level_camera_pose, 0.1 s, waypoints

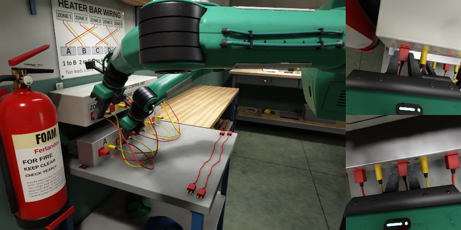R -191 371 827, -46 86 19, 38 0 92, 20. L -248 236 741, -46 86 20, 39 -1 92, 20. Base. Camera 424, 1 30 95, 100 -3 0
R452593457454586519538500592020 L438559435454586520539499592020 B500500500

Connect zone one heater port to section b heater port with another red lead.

R452593457454587519538500592030 L438559435454586520539499592030
